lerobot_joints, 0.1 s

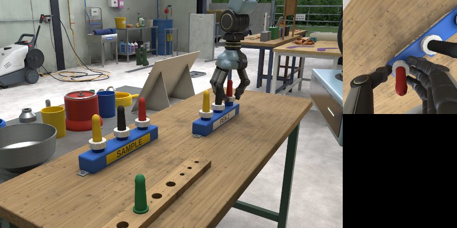R joints 63 34 13 120 -15 28 -66, 402 -440 89, 0 1 -100, 89 46 1, 41, tips 0 -31 176, 30 26 177, 0 33 178, -30 26 177. Torso joints 565. Base. Camera 349 837 425, 21 -93 -31, -98 -22 0
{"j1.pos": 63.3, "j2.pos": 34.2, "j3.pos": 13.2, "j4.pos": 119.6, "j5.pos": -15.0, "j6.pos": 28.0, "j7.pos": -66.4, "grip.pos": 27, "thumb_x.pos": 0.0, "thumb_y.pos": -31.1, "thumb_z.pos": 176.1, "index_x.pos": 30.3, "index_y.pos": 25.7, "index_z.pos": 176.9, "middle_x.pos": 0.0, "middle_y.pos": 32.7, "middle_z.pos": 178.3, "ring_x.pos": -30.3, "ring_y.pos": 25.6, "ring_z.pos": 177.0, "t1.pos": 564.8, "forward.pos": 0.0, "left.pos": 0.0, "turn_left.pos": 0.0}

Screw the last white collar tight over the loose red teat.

{"j1.pos": 56.4, "j2.pos": 33.7, "j3.pos": 5.1, "j4.pos": 119.7, "j5.pos": -6.0, "j6.pos": 27.2, "j7.pos": -44.1, "grip.pos": 17, "thumb_x.pos": 0.0, "thumb_y.pos": -25.8, "thumb_z.pos": 174.9, "index_x.pos": 30.3, "index_y.pos": 25.8, "index_z.pos": 176.9, "middle_x.pos": 0.0, "middle_y.pos": 23.3, "middle_z.pos": 176.6, "ring_x.pos": -30.3, "ring_y.pos": 25.6, "ring_z.pos": 176.9, "t1.pos": 564.7, "forward.pos": 0.0, "left.pos": 0.0, "turn_left.pos": 0.0}
